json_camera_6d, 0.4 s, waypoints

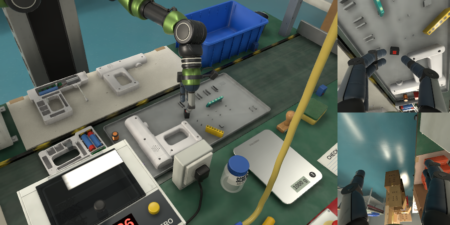R -811 -198 801, -31 75 58, 45 66 -60, 126, tips 0 -75 146, 12 74 147, -12 74 147. L 62 -30 945, -4 67 74, 12 74 -66, 32, tips 0 25 145, 12 -24 147, -12 -24 147. Base. Camera 1469, 4 -69 -72
{"right": {"position": [-0.811, -0.198, 0.801], "rotation": [0.838, -0.076, 0.541, 0.450, 0.657, -0.605], "gripper": 0.126, "thumb": [0.000, -0.075, 0.146], "index": [0.012, 0.074, 0.147], "middle": [-0.012, 0.074, 0.147]}, "left": {"position": [0.062, -0.030, 0.945], "rotation": [0.992, -0.060, 0.110, 0.118, 0.738, -0.664], "gripper": 0.032, "thumb": [0.000, 0.025, 0.145], "index": [0.012, -0.024, 0.147], "middle": [-0.012, -0.024, 0.147]}, "base": [0.000, 0.000, 0.000]}

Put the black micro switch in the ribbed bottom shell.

{"right": {"position": [-0.811, -0.198, 0.801], "rotation": [0.838, -0.076, 0.541, 0.450, 0.657, -0.605], "gripper": 0.126, "thumb": [0.000, -0.075, 0.146], "index": [0.012, 0.074, 0.147], "middle": [-0.012, 0.074, 0.147]}, "left": {"position": [0.062, -0.007, 0.968], "rotation": [0.991, -0.066, 0.116, 0.127, 0.738, -0.662], "gripper": 0.032, "thumb": [0.000, 0.025, 0.145], "index": [0.012, -0.024, 0.146], "middle": [-0.012, -0.024, 0.147]}, "base": [0.000, 0.000, 0.000]}
